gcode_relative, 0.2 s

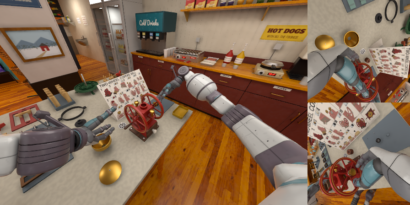R 743 -307 189, -62 77 -18, 53 23 -82, 42, tips 22 27 153, 34 89 155, 9 90 155. L 594 28 246, 64 -75 -14, -17 -32 93, 119, tips 21 14 152, 34 -129 154, 9 -130 155. Base. Head -22 37. Camera 212 -32 600, 74 -30 -61, -38 -93 0

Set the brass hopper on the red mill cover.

T1 G91 G1 X0.3 Y-2.7 Z2.8 A-0.3 B-2.1 C1.0 S42.1
T2 G91 G1 X3.4 Y2.0 Z-0.8 A-2.6 B1.7 C3.0 S119.0
